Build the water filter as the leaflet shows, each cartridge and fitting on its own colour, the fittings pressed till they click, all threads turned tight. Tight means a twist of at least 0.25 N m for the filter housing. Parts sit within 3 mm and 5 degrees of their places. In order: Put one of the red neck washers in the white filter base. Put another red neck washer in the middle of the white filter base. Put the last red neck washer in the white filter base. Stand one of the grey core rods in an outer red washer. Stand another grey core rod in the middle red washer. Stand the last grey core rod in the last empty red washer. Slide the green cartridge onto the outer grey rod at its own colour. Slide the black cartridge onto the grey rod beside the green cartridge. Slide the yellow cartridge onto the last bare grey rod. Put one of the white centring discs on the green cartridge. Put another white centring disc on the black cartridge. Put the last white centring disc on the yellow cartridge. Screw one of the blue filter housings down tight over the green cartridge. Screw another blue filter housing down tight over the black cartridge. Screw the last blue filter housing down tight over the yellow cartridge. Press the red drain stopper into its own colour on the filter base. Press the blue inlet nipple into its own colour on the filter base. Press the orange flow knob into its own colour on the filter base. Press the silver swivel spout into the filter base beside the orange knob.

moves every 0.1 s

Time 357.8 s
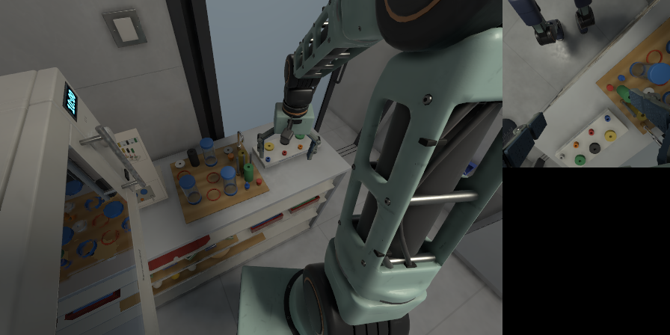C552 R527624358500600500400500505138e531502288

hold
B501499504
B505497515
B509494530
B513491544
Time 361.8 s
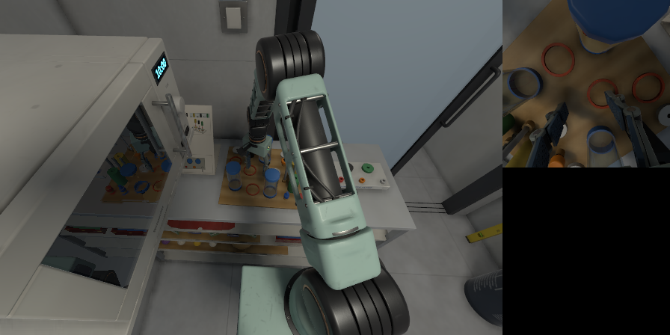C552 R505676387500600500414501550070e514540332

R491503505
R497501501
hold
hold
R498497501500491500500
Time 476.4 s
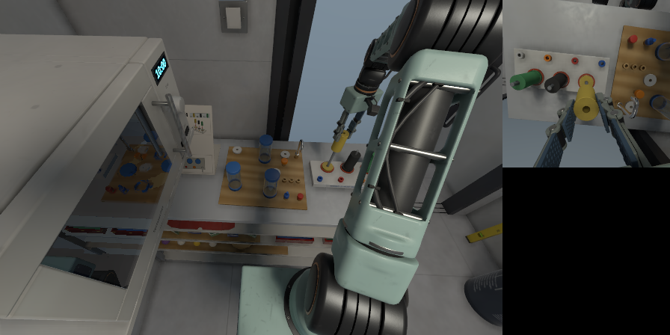C552 R584630389500600500405500469037e555522317

R500505500
R500506500
R500506500
R500504500
hold
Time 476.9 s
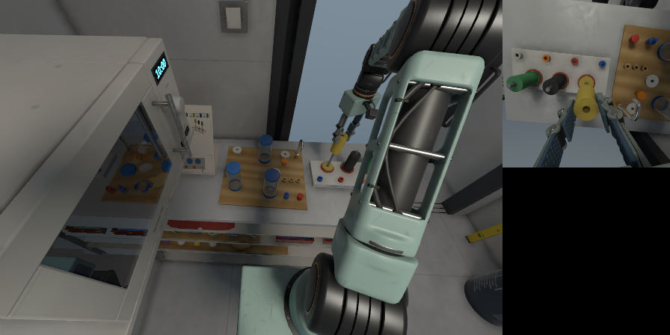C552 R584633389500600500405500469037e555523318

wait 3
R500499500
R499501500
R500510500
R500520500
R500527500
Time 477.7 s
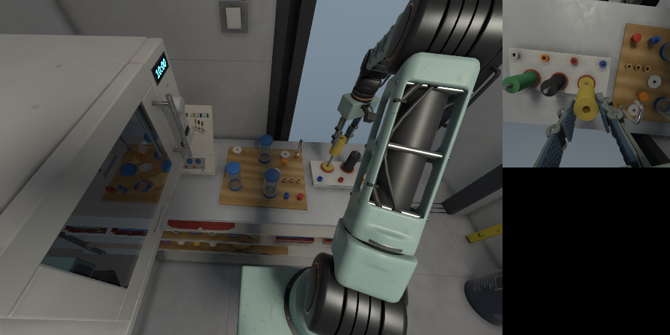C552 R584637389500600500405500469037e556525319

R500530499
R500532499
R500532500
R500528500
R500521500
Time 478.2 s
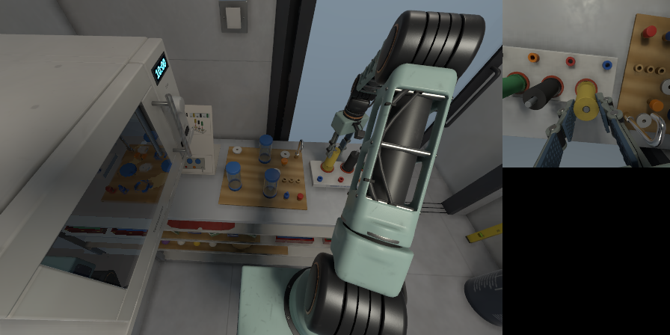C552 R584654389500600500405500469037e558532325

R500511500
hold
hold
hold
hold
R500500500500500500523
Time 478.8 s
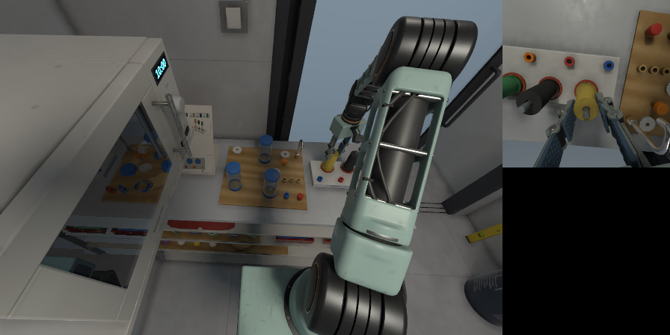C552 R584657389500600500405500469037e558533326

hold
hold
hold
hold
hold
R500498500
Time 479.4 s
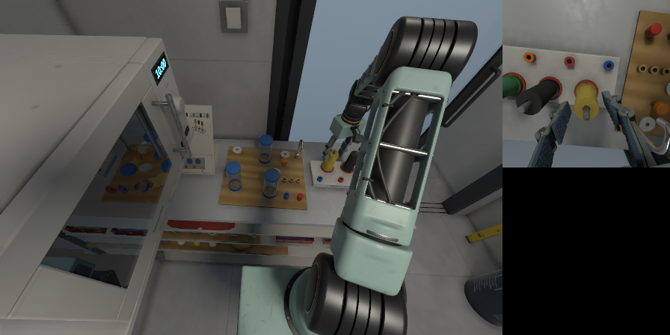C552 R584657389500600500405500469060e558534326

R500488500
R500475500
R496462499
R489456499e486479485
R471466499500502500500
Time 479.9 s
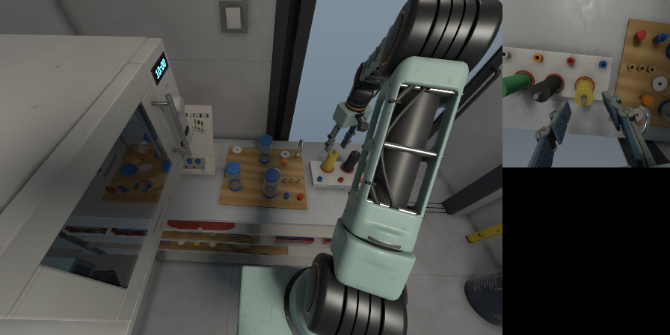C552 R582641389500600501405501469060e555526320

R453482498499503500500
R444496497499503500500
R440504496500503500500
R441508496500503500500
R442509497500503501500
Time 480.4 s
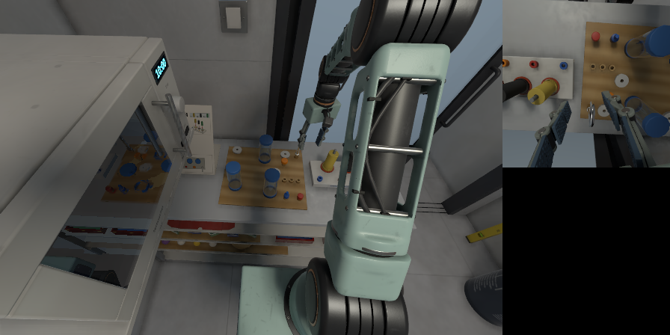C552 R552639387501600500403501475060e540519317

R445516497500503501500
R450526496499502500500
R461539497499502500500
R475549498
R488553499
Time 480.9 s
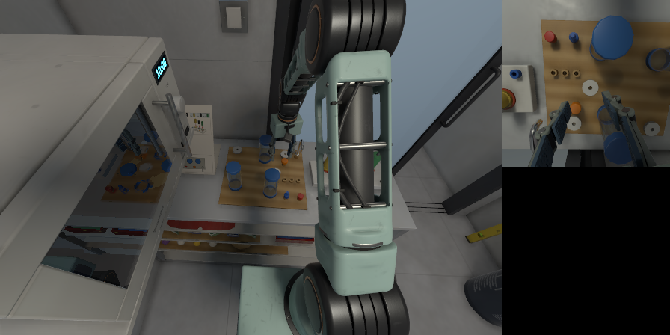C552 R530653386501600499402501479060e529526324

R496551499
R499542500
R500530500
R500515500
R500504500
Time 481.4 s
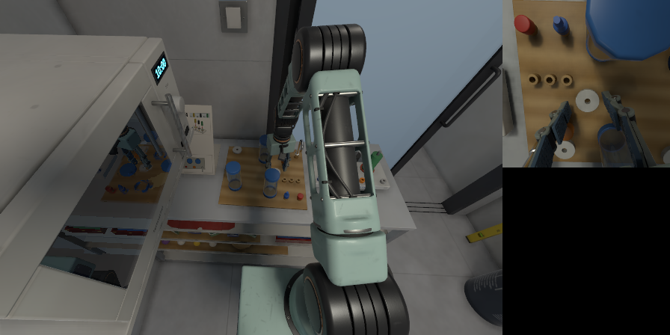C552 R527676386500600499402500479060e528538333

hold
hold
R500505500
R499510500
R499512500
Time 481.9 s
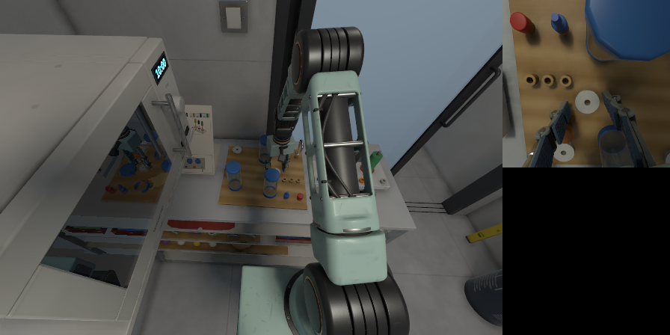C552 R527678386500600500402500479060e528539334

R499510501
hold
R500502500
hold
hold
R500502500500500500490
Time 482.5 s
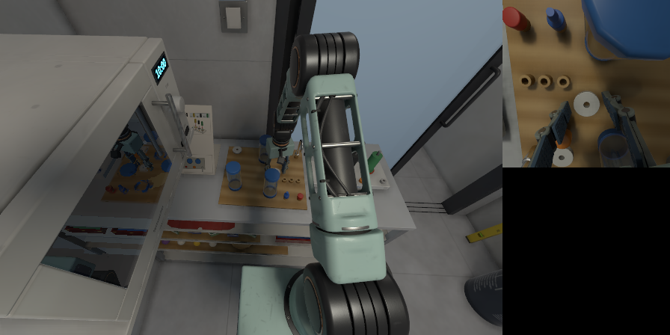C552 R527680386500600500402500479060e528541335

R500501500500500500490
R500502500500500500490
R500502499500500500488
hold
hold
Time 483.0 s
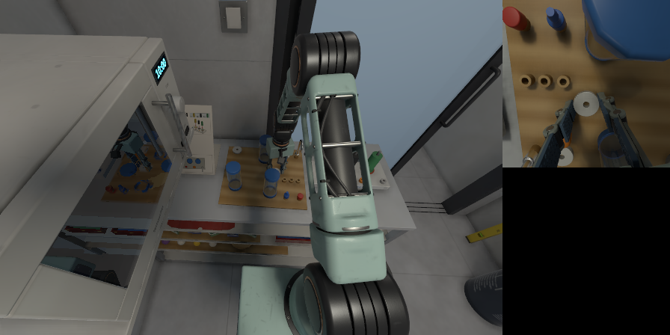C552 R527680386500600501402500479042e528541335

hold
hold
R500496500500500500497
R500485500
R500470500
R500458500
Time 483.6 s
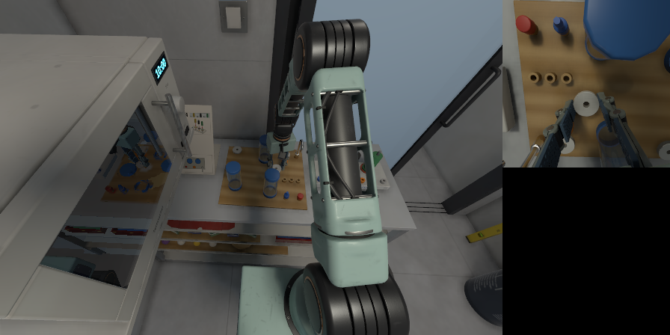C552 R527671386500600501402500479042e528536331

R501451500
R504446501
R512446501
R524452501
R537461501499500500500
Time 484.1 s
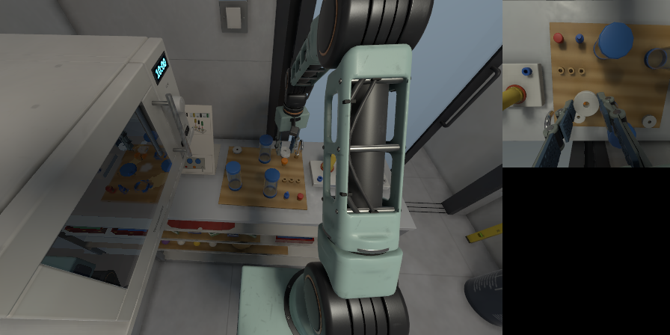C552 R535643386500600501402500479042e532521318

R546472501
R553482501
R555489501
R557490502
R556491501
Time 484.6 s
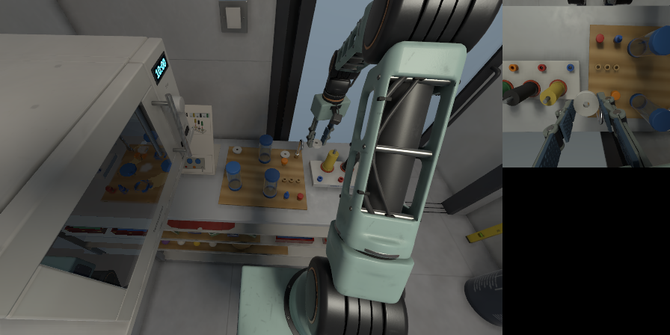C552 R561635387500600500402500479042e544518315

R556492500e520505503
R556492501
R557491501
R557491500
R556491501
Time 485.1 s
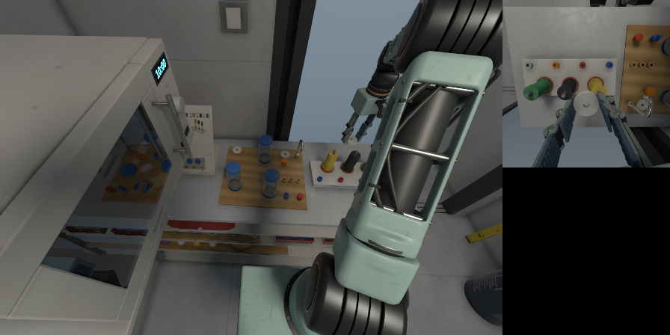C552 R595629387500600500402500479042e557523317

R555492501
R555496501
R556503501
R547516501
R536530500
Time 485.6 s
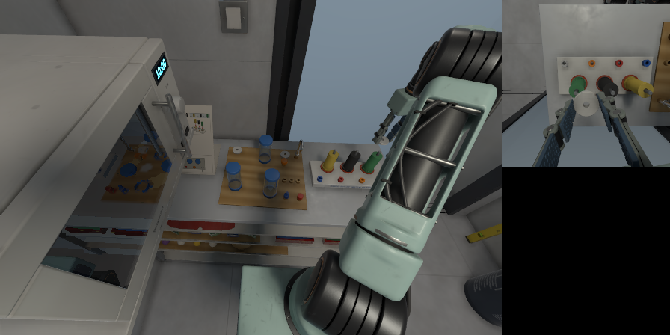C552 R624632387500600499402500479042e573535320

R521535500
R509531500
R502521501
R500510500
R500502500
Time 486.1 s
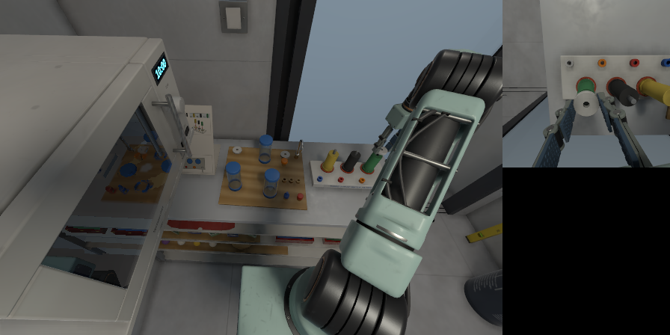C552 R628644387500600500402500479042e578543323

hold
hold
hold
R500501500
hold
R500504500
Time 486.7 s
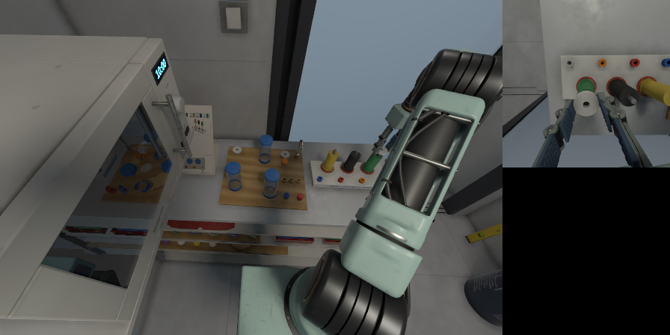C552 R628644387501600500402500479042e578543323

R500507500
R500509500
R500509500
R500509500
R500509500
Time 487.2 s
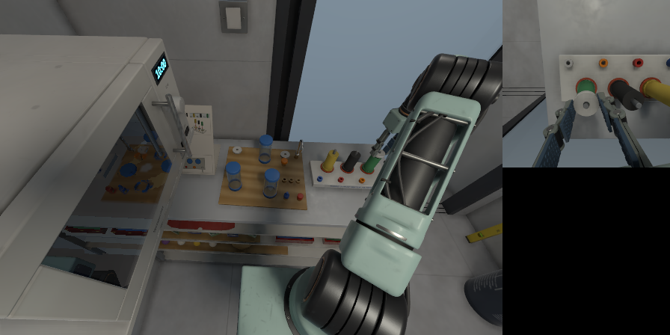C552 R628649387501600500402500479042e578545324

R500506500
hold
hold
R500500500500500500518
hold
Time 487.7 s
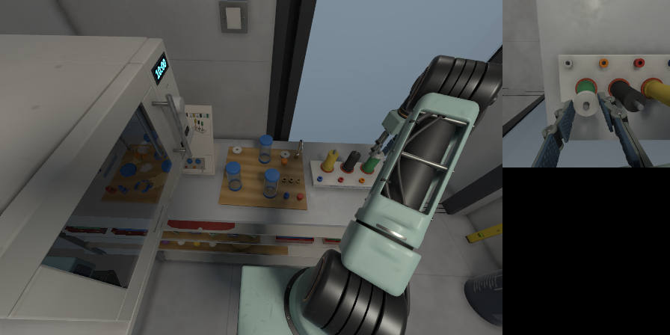C552 R628650387500600500402500479049e579546324

hold
hold
R500498500
R499488501
R495476502
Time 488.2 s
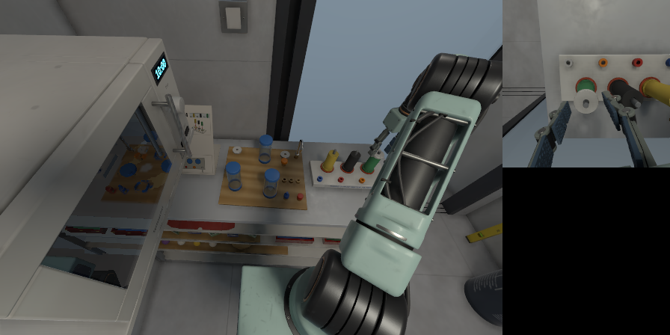C552 R628647387500600500402500479060e578545324

R483467505500499500500
R471465508500498500500
R457472512500497500500
R448483515500496500500
R444491517499496500500
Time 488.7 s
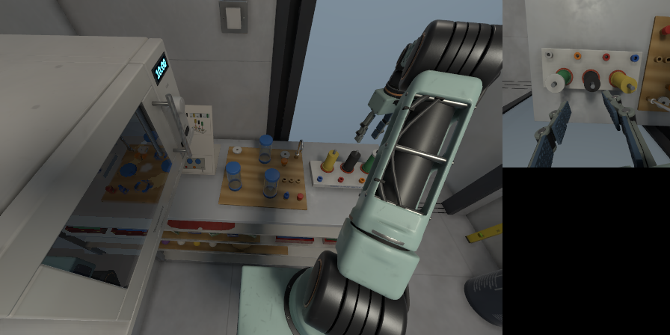C552 R610633392501600501403501475060e567533322

R443494517499496501500
R443496517500496501500
R444496516500496500500
R443496516500496500500
R443496516500496501500
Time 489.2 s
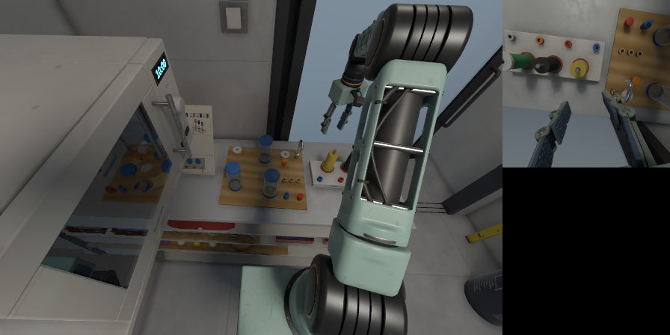C552 R575631403501600500406501467060e553529324

R443496516500496501500
R443497517500496500500
R445505516500496500500
R448516515500496501500
R460533511
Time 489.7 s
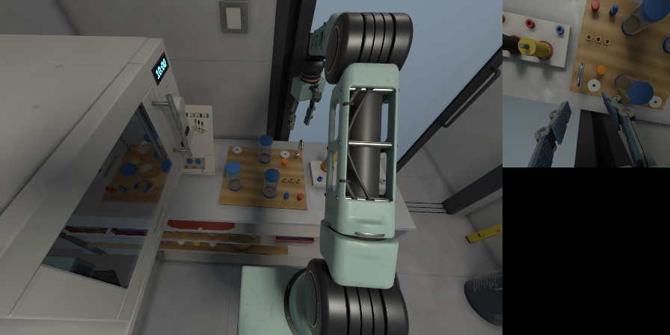C552 R546634411500600500408500460060e540533329

R474547508500499500500
R488556503500499500500e491525516
R497558501
R500556499
R501552499
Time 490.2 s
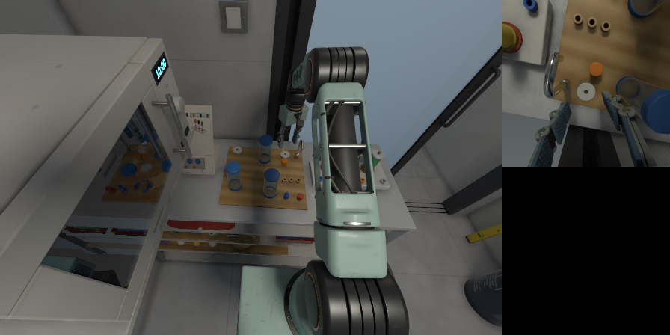C552 R540665413500600499409500459060e536547339

R501543499
R500530500
R500516500
hold
hold
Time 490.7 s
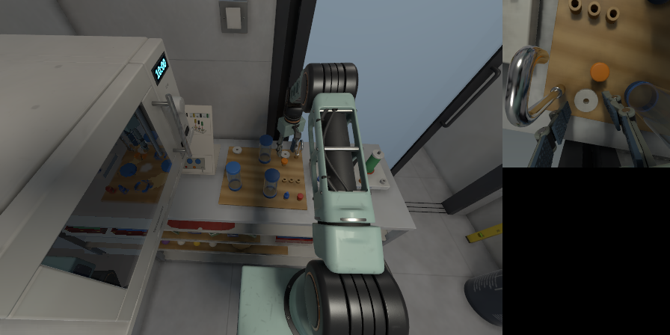C552 R541676413500600500409500460060e536556342

hold
hold
hold
R500506500
R500511501
R500512501
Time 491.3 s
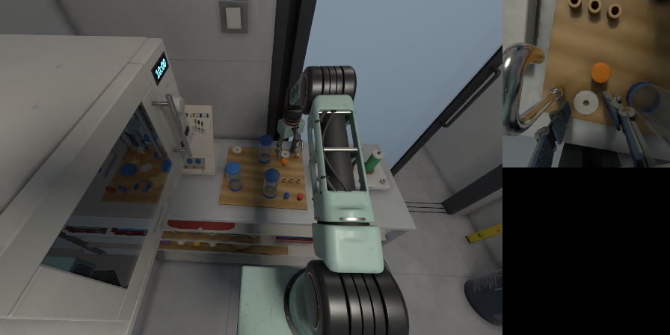C552 R541679413500600500409500459060e536557343

R500509500
R500506499
hold
hold
R500502500500500500490
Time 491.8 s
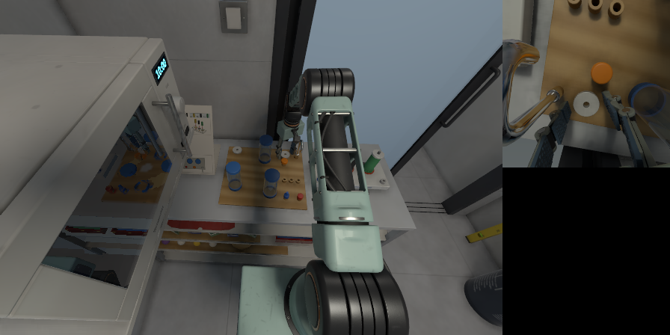C552 R541680413500600500409500460060e536559343

R500502500500500500490
R500502500500500500480
hold
hold
hold
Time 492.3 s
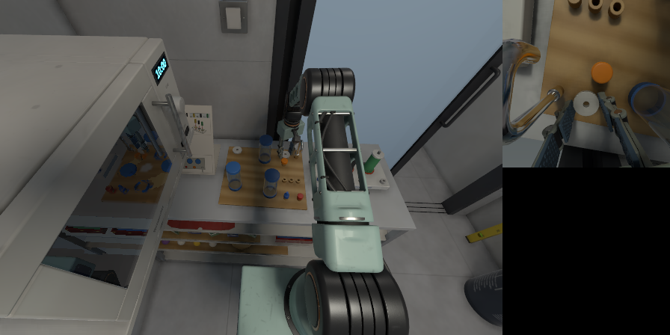C552 R541680413500600501409500460044e537559343

hold
R500503499500500500494
R500497499
R500486500
R500471501
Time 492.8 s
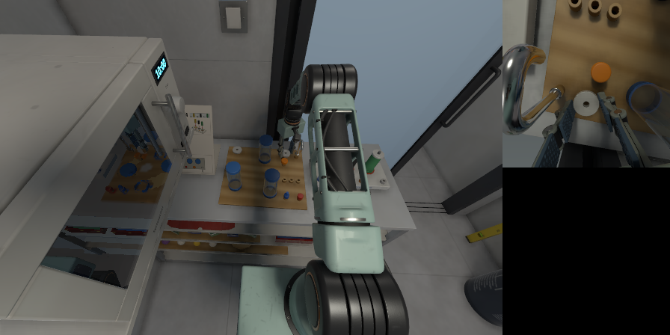C553 R541678413500600501409500460044e537556342

R500458501
R500451500499500500500
R500447500
R501445500
R504445499
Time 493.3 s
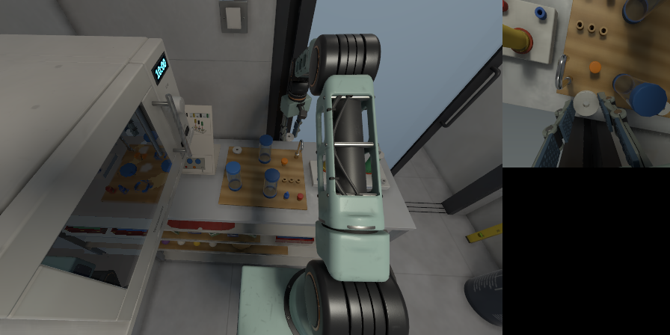C552 R541651413500600500409501460044e536541335

R514452496
R530462490
R543477484
R551488482
R552495481
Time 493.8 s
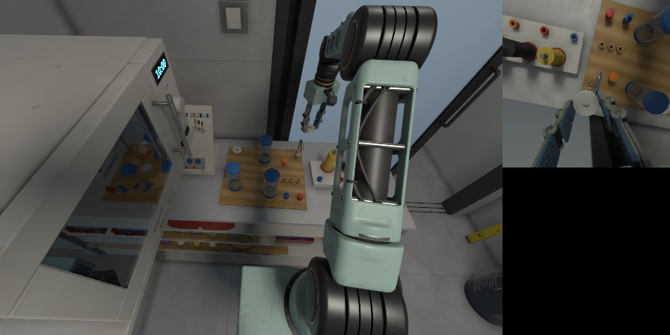C552 R558633406500600500409500460044e544530327

R552497481
R552496481
R552496481500500500500
R552498481
R553500480
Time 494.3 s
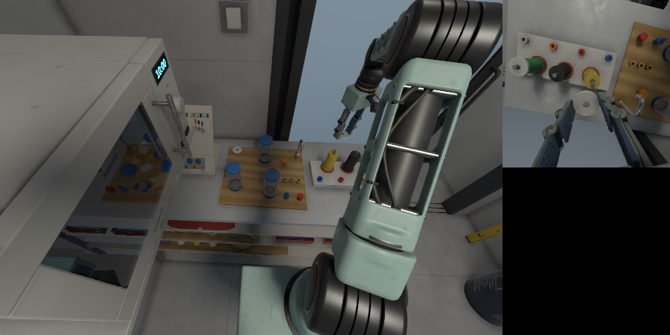C552 R587631396500600500409500459044e558528321

R547508482
R539519485
R528526490
R515527495
R506520498
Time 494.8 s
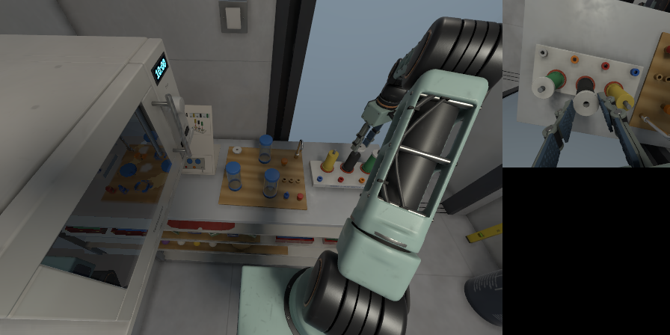C552 R606643388500600500409500459044e568533321

R501509500
hold
hold
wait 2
R500500499
R500501499
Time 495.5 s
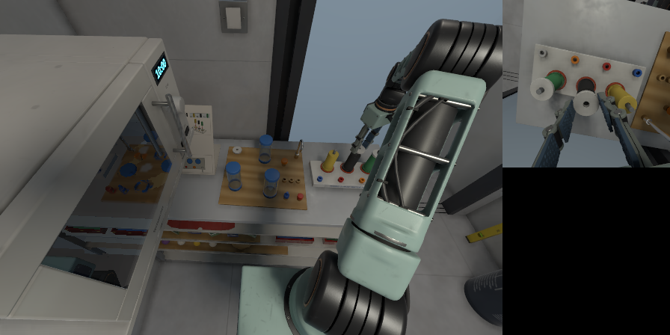C552 R606644388500600500409500459044e568533322

R500504499
R500507500
R500509500
R500509500
R500510500
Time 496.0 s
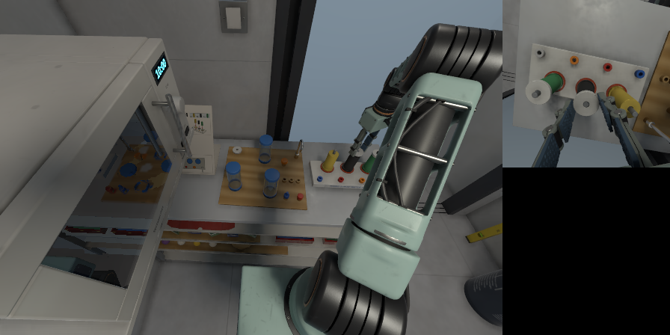C552 R606648388500600500409500459044e569535323

R501509501
R500506500
hold
hold
hold
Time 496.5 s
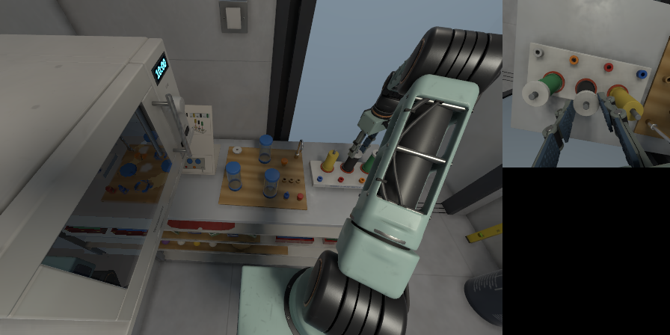C552 R606650388500600500409500459044e569536323

R500500500500500500516
hold
hold
hold
R500498500
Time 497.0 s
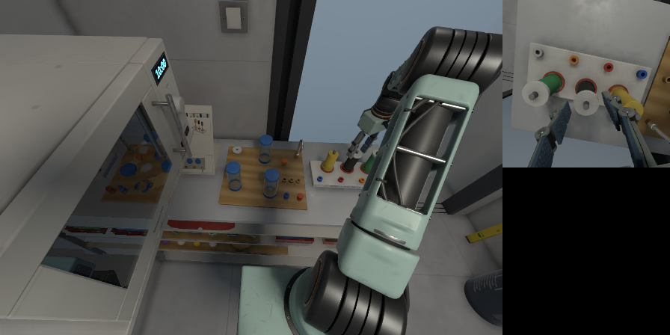C552 R606650388500600500409500459060e569536323

R499489501
R495478502
R483470505e484485495
R470469508
R457478511
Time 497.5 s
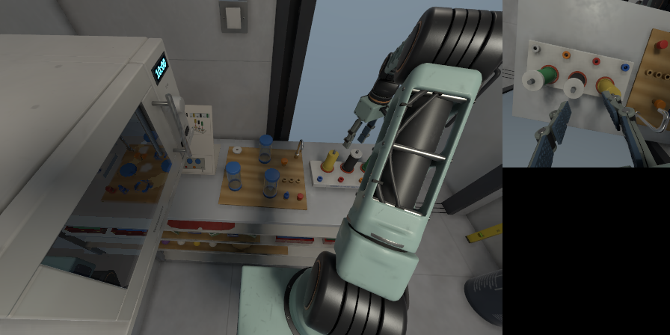C552 R597637391500600501409501460060e563530321

R449491513
R445500514
R443503515
R445504514
R445504514
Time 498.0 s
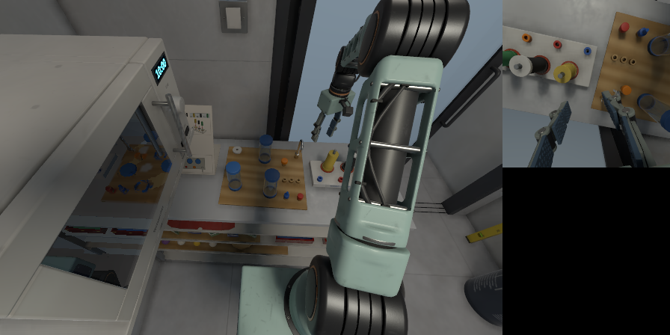C552 R566637399500600500409500460060e549527323

R444504515
R444504515
R444505514
R445505514
R445504514
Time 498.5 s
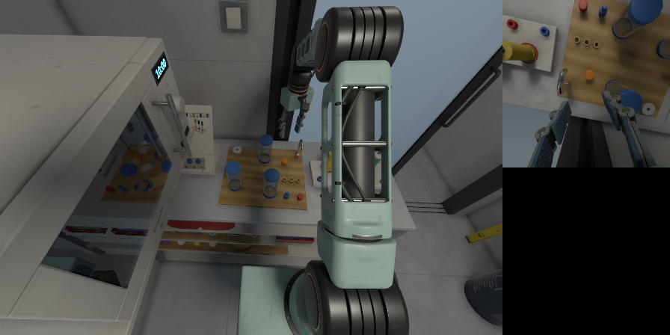C552 R539639406500600500409500460060e535531328

R444504514
R445505514
R445505514
R444505515
R445506514
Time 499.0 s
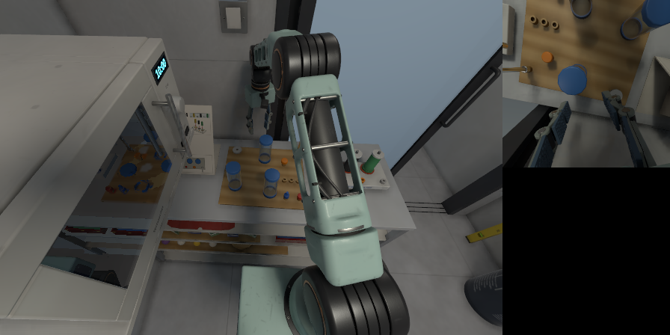C552 R505642415500600500409500460060e521541334

R447513513
R451521512
R461535510
R473546507
R486550503
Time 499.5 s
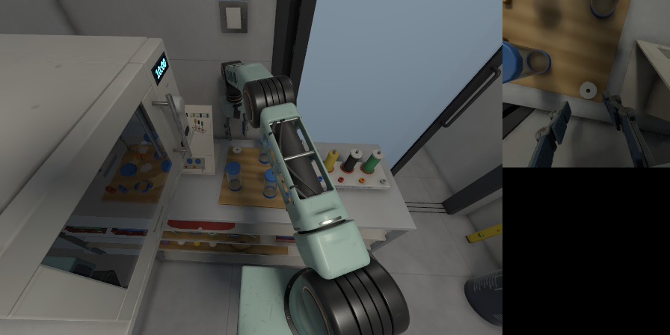C552 R483659420500600500408500460060e508562340

R495548502
R500540501
R501531500
R500515500
hold
